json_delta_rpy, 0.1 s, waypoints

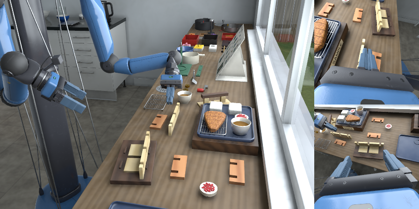R 488 -147 277, 44 63 -64, 82 -58 0, 94. L 488 285 120, 43 -64 -64, -84 -54 -4, 2. Base. Camera 1272 -592 682, -63 64 -44, 72 69 -3

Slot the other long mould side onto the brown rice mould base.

{"right": {"position": {"x": -0.1, "y": 0.6, "z": -0.8}, "rotation": {"roll": -0.2, "pitch": 0.3, "yaw": -0.1}}, "left": {"position": {"x": 0.1, "y": -0.7, "z": -0.6}, "rotation": {"roll": -0.3, "pitch": -0.1, "yaw": 0.0}, "grip": 0.06}, "base": {"forward": 0.0, "left": -0.2, "turn_left": 0.0}}
